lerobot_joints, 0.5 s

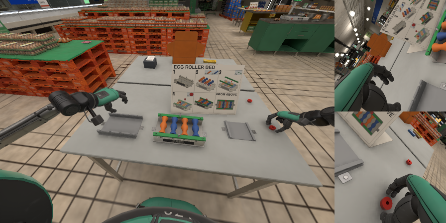R joints 52 53 -43 39 96 -53 -54, 567 -533 21, 0 0 -100, 94 34 0, 41, tips 15 19 125, 23 74 126, 7 74 126, -10 40 66, -22 39 59. L joints -15 68 11 128 50 -40 3, 476 299 173, 41 7 -91, -80 51 -32, 49, tips 15 -15 124, 24 -78 125, 6 -79 125, -10 -41 66, -21 -39 60. Torso joints 304. Base. Camera 111 11 541, 69 10 -72, 13 -99 -1
{"right_j1.pos": 51.9, "right_j2.pos": 52.6, "right_j3.pos": -42.7, "right_j4.pos": 38.9, "right_j5.pos": 95.8, "right_j6.pos": -53.3, "right_j7.pos": -54.0, "right_grip.pos": 42, "right_thumb_x.pos": 14.6, "right_thumb_y.pos": 18.7, "right_thumb_z.pos": 124.8, "right_index_x.pos": 23.5, "right_index_y.pos": 74.4, "right_index_z.pos": 125.9, "right_middle_x.pos": 6.8, "right_middle_y.pos": 74.5, "right_middle_z.pos": 125.6, "right_ring_x.pos": -9.8, "right_ring_y.pos": 40.4, "right_ring_z.pos": 66.0, "right_little_x.pos": -21.7, "right_little_y.pos": 39.1, "right_little_z.pos": 59.4, "left_j1.pos": -15.1, "left_j2.pos": 68.4, "left_j3.pos": 11.3, "left_j4.pos": 127.5, "left_j5.pos": 50.3, "left_j6.pos": -40.0, "left_j7.pos": 3.2, "left_grip.pos": 51, "left_thumb_x.pos": 14.6, "left_thumb_y.pos": -14.7, "left_thumb_z.pos": 124.2, "left_index_x.pos": 24.0, "left_index_y.pos": -78.0, "left_index_z.pos": 125.4, "left_middle_x.pos": 6.2, "left_middle_y.pos": -78.7, "left_middle_z.pos": 125.0, "left_ring_x.pos": -10.1, "left_ring_y.pos": -40.6, "left_ring_z.pos": 66.3, "left_little_x.pos": -21.1, "left_little_y.pos": -39.3, "left_little_z.pos": 59.5, "t1.pos": 304.4, "forward.pos": 0.0, "left.pos": 0.0, "turn_left.pos": 0.0}

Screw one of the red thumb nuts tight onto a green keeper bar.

{"right_j1.pos": 52.5, "right_j2.pos": 52.0, "right_j3.pos": -42.9, "right_j4.pos": 37.7, "right_j5.pos": 95.4, "right_j6.pos": -53.7, "right_j7.pos": -54.3, "right_grip.pos": 40, "right_thumb_x.pos": 14.7, "right_thumb_y.pos": 21.1, "right_thumb_z.pos": 124.8, "right_index_x.pos": 23.5, "right_index_y.pos": 71.9, "right_index_z.pos": 125.9, "right_middle_x.pos": 6.8, "right_middle_y.pos": 72.5, "right_middle_z.pos": 125.6, "right_ring_x.pos": -9.8, "right_ring_y.pos": 40.4, "right_ring_z.pos": 66.1, "right_little_x.pos": -21.5, "right_little_y.pos": 39.1, "right_little_z.pos": 59.5, "left_j1.pos": -15.1, "left_j2.pos": 68.3, "left_j3.pos": 11.3, "left_j4.pos": 127.6, "left_j5.pos": 50.3, "left_j6.pos": -40.0, "left_j7.pos": 3.2, "left_grip.pos": 51, "left_thumb_x.pos": 14.7, "left_thumb_y.pos": -14.6, "left_thumb_z.pos": 124.3, "left_index_x.pos": 23.9, "left_index_y.pos": -77.3, "left_index_z.pos": 125.4, "left_middle_x.pos": 6.1, "left_middle_y.pos": -78.7, "left_middle_z.pos": 124.9, "left_ring_x.pos": -10.1, "left_ring_y.pos": -40.6, "left_ring_z.pos": 66.5, "left_little_x.pos": -21.4, "left_little_y.pos": -39.3, "left_little_z.pos": 58.8, "t1.pos": 304.4, "forward.pos": -0.1, "left.pos": 0.2, "turn_left.pos": 0.0}
